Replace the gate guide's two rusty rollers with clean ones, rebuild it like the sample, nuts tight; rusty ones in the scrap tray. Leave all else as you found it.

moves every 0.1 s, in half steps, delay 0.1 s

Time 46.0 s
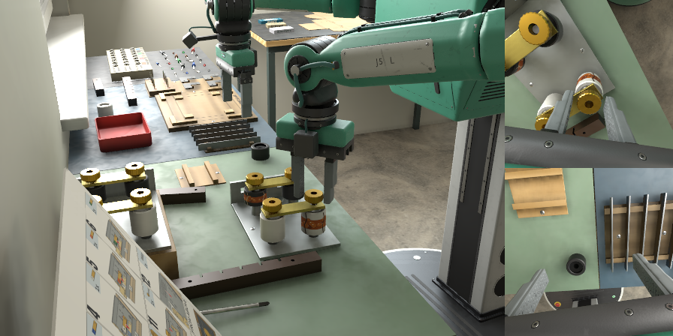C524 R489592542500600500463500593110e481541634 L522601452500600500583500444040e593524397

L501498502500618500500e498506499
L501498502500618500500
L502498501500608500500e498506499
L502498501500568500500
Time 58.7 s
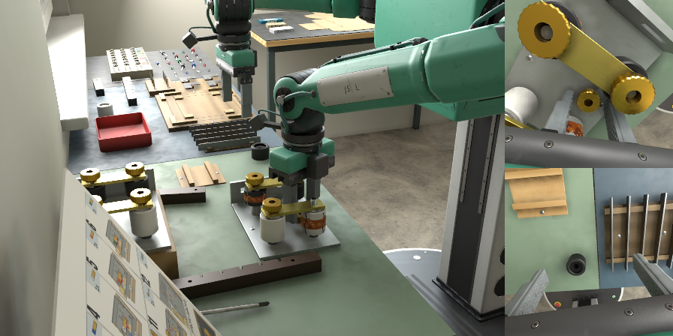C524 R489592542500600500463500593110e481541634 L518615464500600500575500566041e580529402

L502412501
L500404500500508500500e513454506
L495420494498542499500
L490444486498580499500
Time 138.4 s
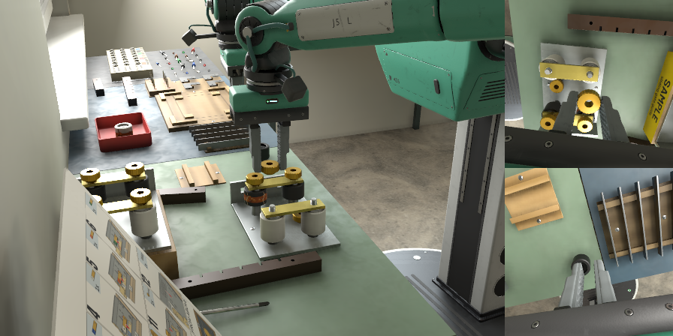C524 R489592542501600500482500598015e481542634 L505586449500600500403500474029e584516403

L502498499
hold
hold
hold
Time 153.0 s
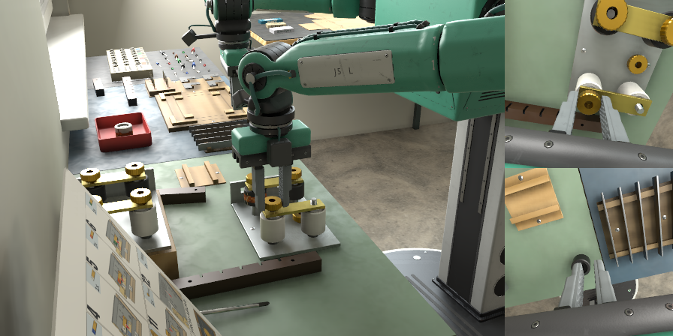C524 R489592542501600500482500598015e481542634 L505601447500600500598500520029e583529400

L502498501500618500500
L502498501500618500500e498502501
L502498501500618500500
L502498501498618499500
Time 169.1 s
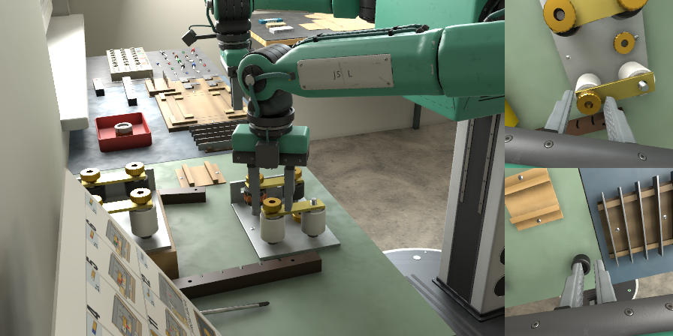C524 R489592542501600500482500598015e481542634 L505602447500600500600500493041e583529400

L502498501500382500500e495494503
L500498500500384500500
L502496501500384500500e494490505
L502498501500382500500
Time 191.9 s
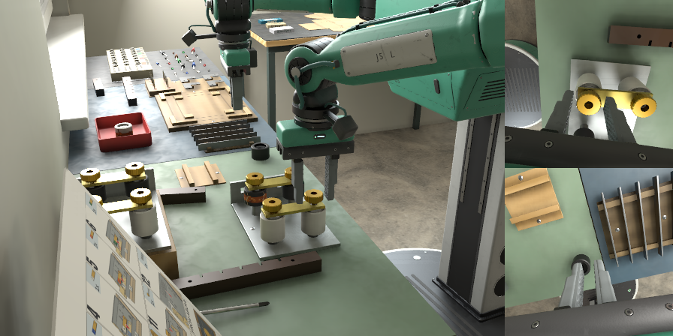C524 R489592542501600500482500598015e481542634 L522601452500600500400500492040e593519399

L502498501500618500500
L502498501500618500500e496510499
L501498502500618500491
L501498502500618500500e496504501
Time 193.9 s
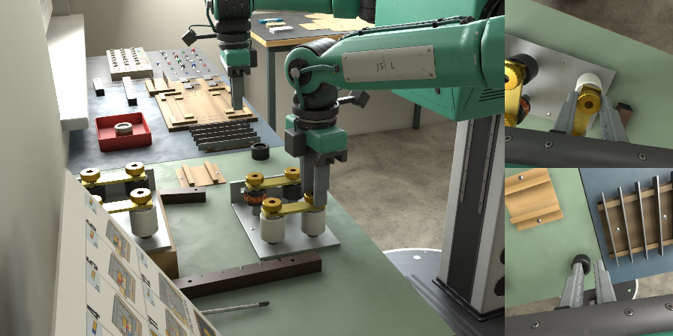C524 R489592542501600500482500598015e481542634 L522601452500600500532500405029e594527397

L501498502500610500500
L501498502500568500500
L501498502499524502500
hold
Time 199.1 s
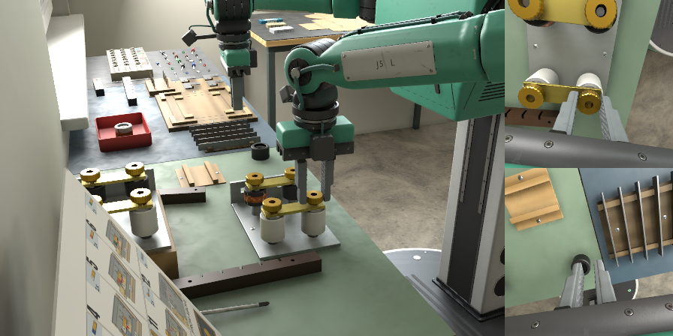C524 R489592542501600500482500598015e481542634 L522601452500600500600500510029e594525397

L502500501500618500500e496506501
L502500501498618499500
L500500500499618502500e496506501
L500500500500618500500
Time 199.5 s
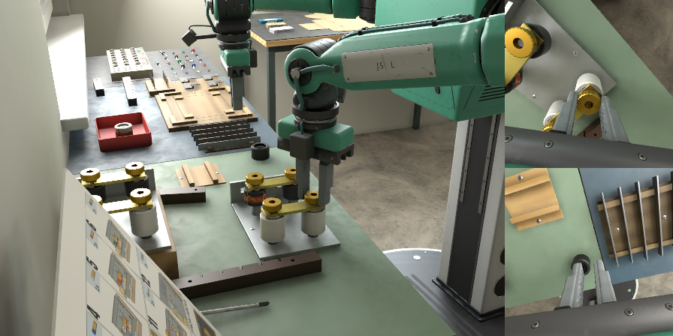C524 R489592542501600500482500598015e481542634 L522601452500600500569500428029e594526397

L502500501500618500500e496506501
L502498501500620500500
L501498502500612500500e496506501
L501498502500568500500
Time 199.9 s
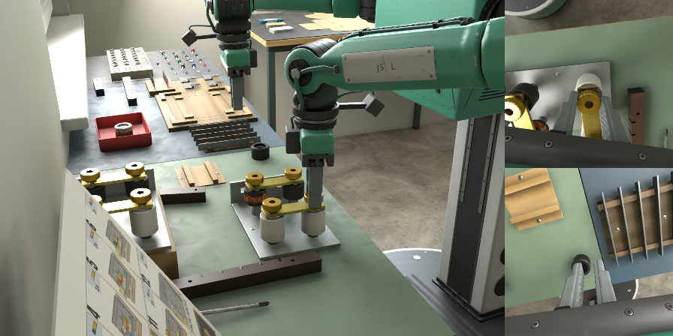C524 R489592542501600500482500598015e481542634 L522602452500600500487500401029e594528396

L501498502500524500500
hold
hold
L501498502499452502512
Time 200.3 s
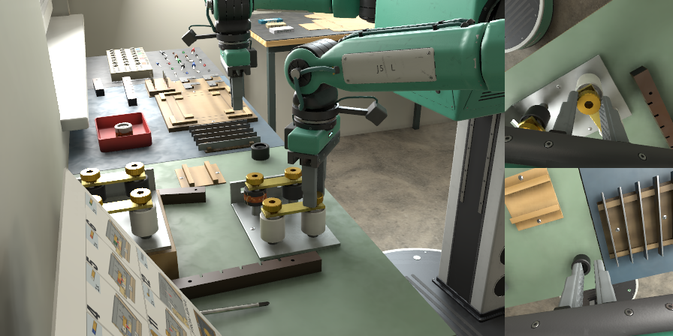C524 R489592542501600500482500598015e481542634 L522602452500600500458500409029e594528396

L501498502499402502500e494492505
L500498500500384500500
L500498500500384500500
L502498501500384500500e495494503
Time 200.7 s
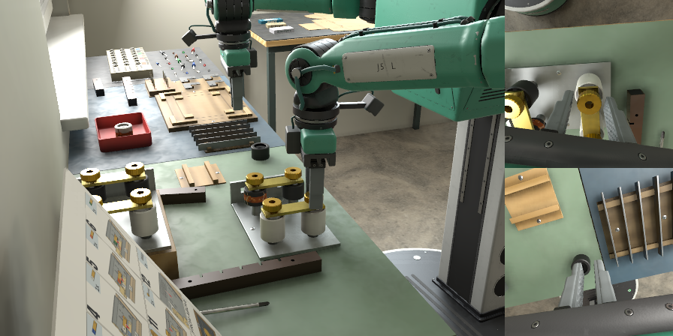C524 R489592542501600500482500598015e481542634 L522602452500600500514500401041e594527397

L502498501500384500500
L501498502500384500500e495492503
L501500502500384500500
L502498501500386500500
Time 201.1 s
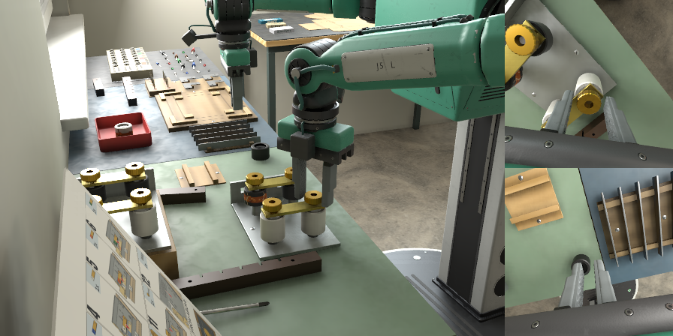C524 R489592542501600500482500598015e481542634 L522602452500600500585500448041e593526397

L502498501500384500500e498494501
L502498501500382500500
L501498502500384500500e495492503
L501498502499384502500
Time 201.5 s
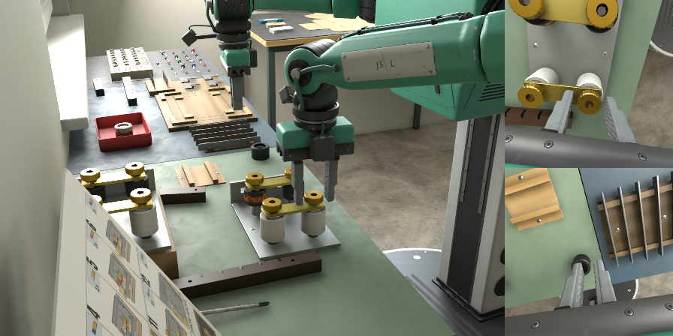C524 R489592542501600500482500598015e481542634 L522602452500600500595500532041e593525397

L502498501499386502500e497492503
L502500501502384501500
L499498502502384501500
L500498500500384500500e495492503
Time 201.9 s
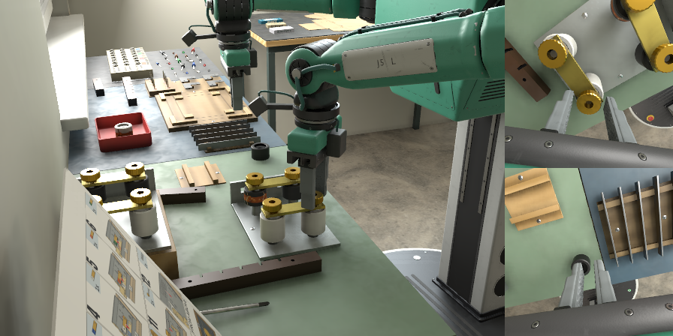C524 R489592542501600500482500598015e481542634 L522602452500600500536500593041e593523397

L502498501500384500500
L502496501500384500500e494490505
L502498501500384500500
L501498502500384500500
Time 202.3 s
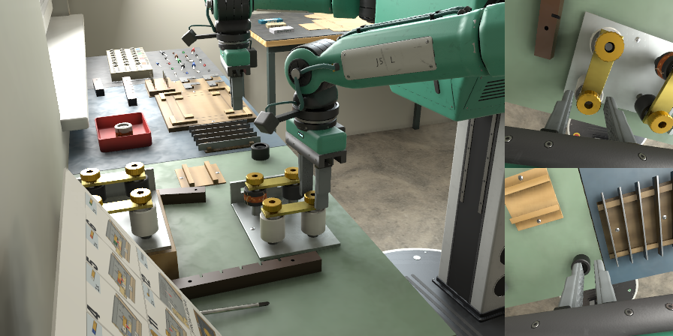C524 R489592542501600500482500598015e481542634 L522602452500600500451500587041e593522398

L501500502500386500500e495492503
L502498501499384502500
L502498501499392502500e497492503
L502498501502434501500
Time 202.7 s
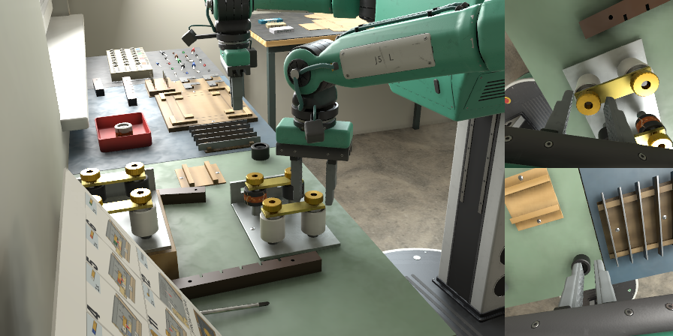C524 R489592542501600500482500598015e481542634 L522602452500600500402500517041e593520398

hold
L501498502500496500500
L501498502
hold
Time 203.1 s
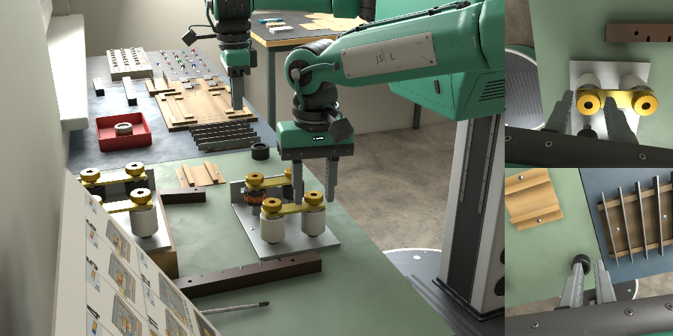C524 R489592542501600500482500598015e481542634 L522602452500600500401500487041e593520399

L502498501500510500460
L502498501500550500500
L502500501500592500500e498504499
L502500501500610500500
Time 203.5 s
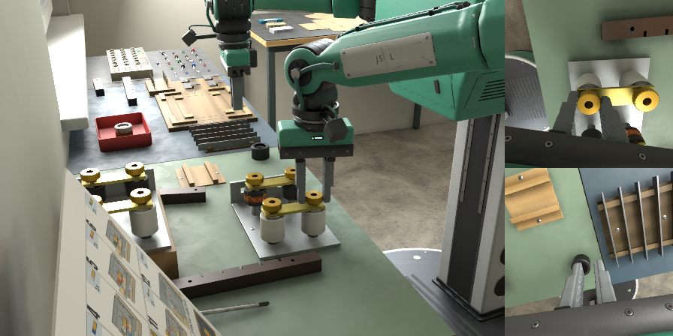C524 R489592542501600500482500598015e481542634 L522602452500600500401500513029e593520398

L502500501498616499500
L502500501500616500500e496510499
L502500501500616500500
L502500501498616499500e496508499
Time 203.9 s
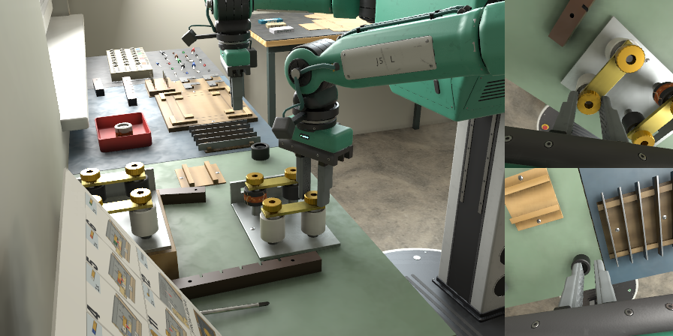C524 R489592542501600500482500598015e481542634 L522602452500600500438500578029e593522398

L502500501500616500500
L502500501500616500500e498506499
L502500501498618499500
L502500501498616499500e496502501
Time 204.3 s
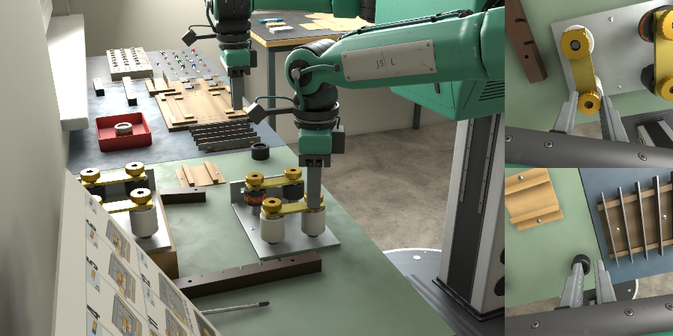C524 R489592542501600500482500598015e481542634 L522602452500600500521500598029e593523397

L502500501500614500500
L502500501500616500500
L502500501498616499500e496506499
L502500501498616499500
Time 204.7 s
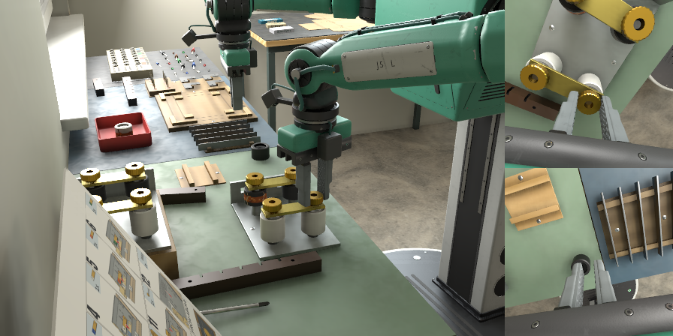C524 R489592542501600500482500598015e481542634 L522602452500600500589500546029e594525397

L502500501500616500500e498504499
L502500501500616500500
L502500501500616500500e496506501
L502500501500616500500
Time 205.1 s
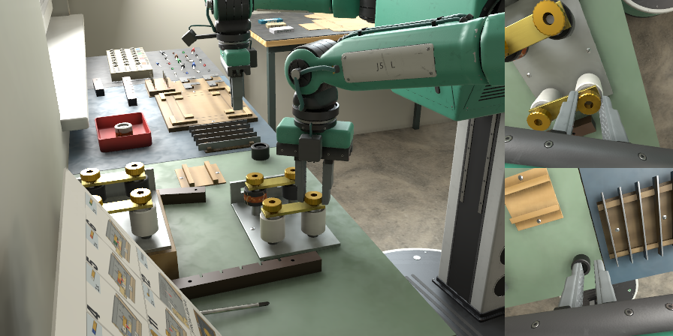C524 R489592542501600500482500598015e481542634 L522602452500600500592500461029e593526397

L502500501500614500500e495500503
L502500501500602500500
L502500501500584500500
L502498501500564500500
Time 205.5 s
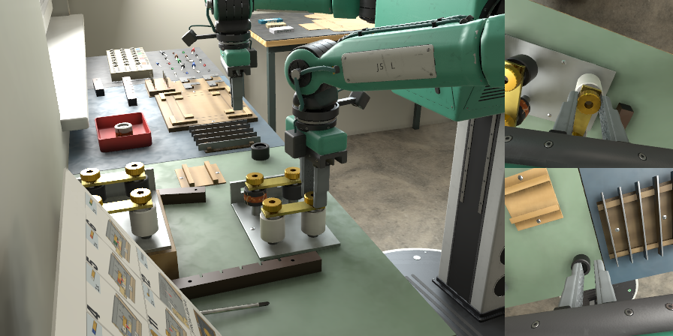C524 R489592542501600500482500598015e481542634 L522602452500600500534500406029e594527397

L500498500499548502500
L502498501499534502500
L502498501498520499500
hold
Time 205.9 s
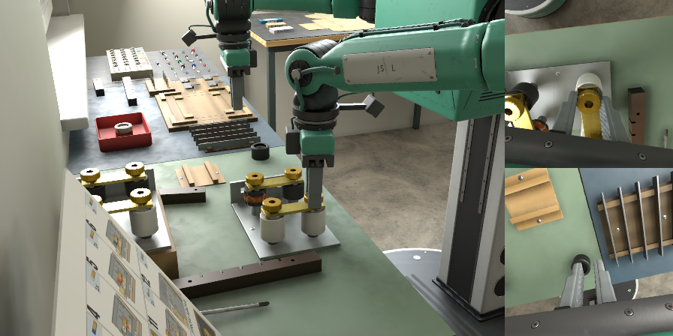C524 R489592542501600500482500598015e481542634 L522602452499600500497500400029e594528396

hold
L502498501500524500500e498496501
L502498501500546500500
L502500501500544500500
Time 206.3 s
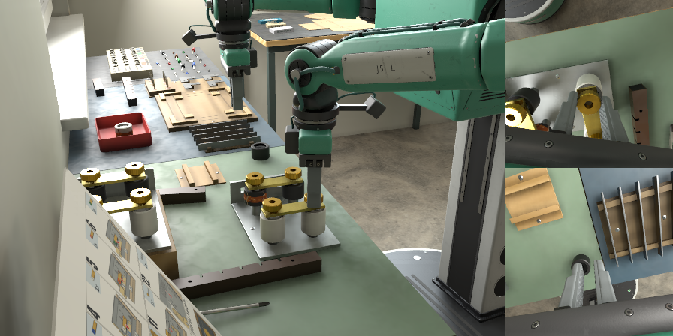C524 R489592542501600500482500598015e481542634 L522602452500600500481500402029e594528397

L499500502500534500500
L502498501500526500500
L502498501500518500500
hold
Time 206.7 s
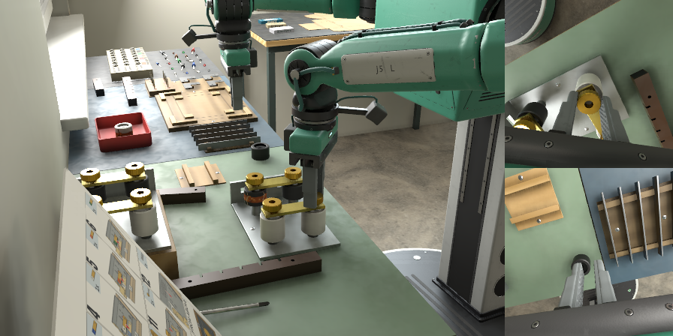C524 R489592542501600500482500598015e481542634 L522602452500600500462500407029e594528396

L502498501499504502500
hold
hold
L502498501498502499511
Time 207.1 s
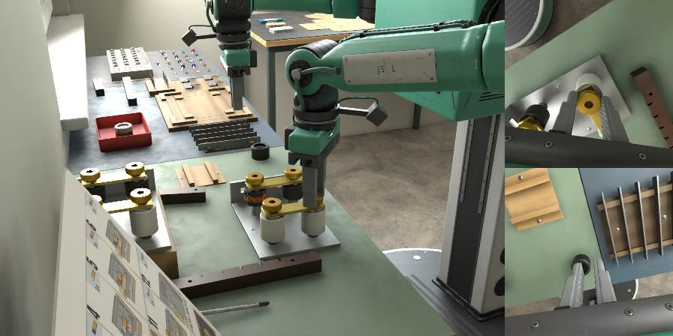C524 R489592542501600500482500598015e481542634 L522602452500600501459500409029e594528396

hold
hold
hold
L499488502
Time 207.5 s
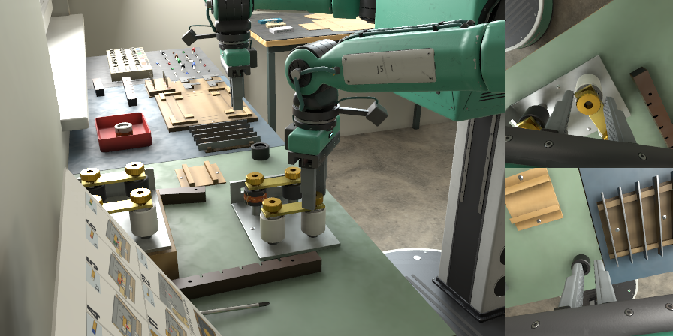C524 R489592542501600500482500598015e481542634 L522602452500600500458500409040e594528396

L501468502e501482502
L497448516500498500500
L492438541500496500500
L484450566500494500500
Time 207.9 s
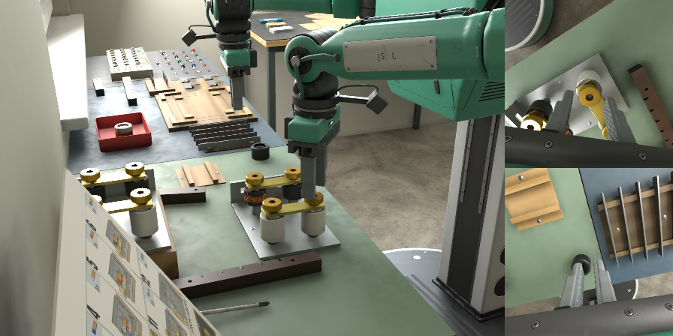C524 R489592542501600500482500598015e481542634 L522596453500600500459500409040e594525397

L477476587e427474534
L477510589500496500500e419486538
L481540576500494500500e427504534
L489550549
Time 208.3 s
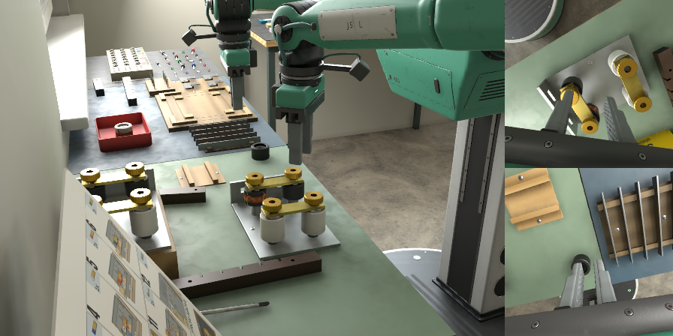C524 R489592542501600500482500598015e481542634 L516592472500600500463500407040e576520406

L495538522502498501500
L501528504502498501500
L502522499
L502516499
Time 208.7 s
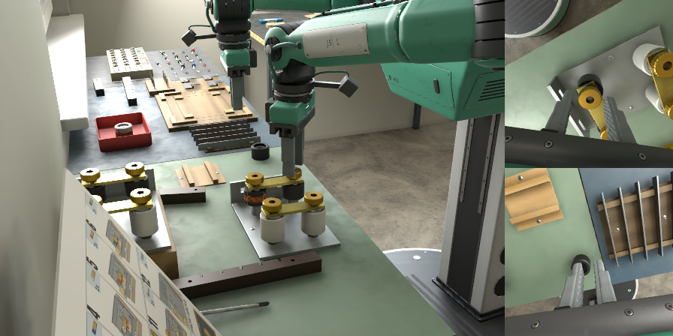C524 R489592542501600500482500598015e481542634 L515600476500600500464500407040e573523407

L502506501
hold
hold
hold
